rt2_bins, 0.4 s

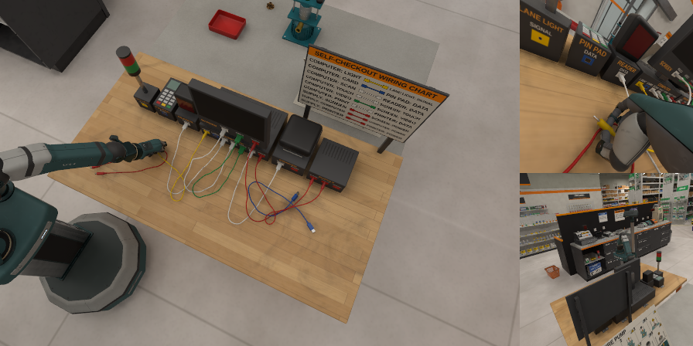R 328 577 846, -8 6 -99, 57 82 0, 0, tips 18 39 105, 19 61 105, 7 44 63. Base. Camera 956 263 2088, -15 31 -94, 90 43 0

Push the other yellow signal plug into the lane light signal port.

0 127 130 128 150 156 87 254 128 128 128 128 128 128 128 128 128 128 128 128
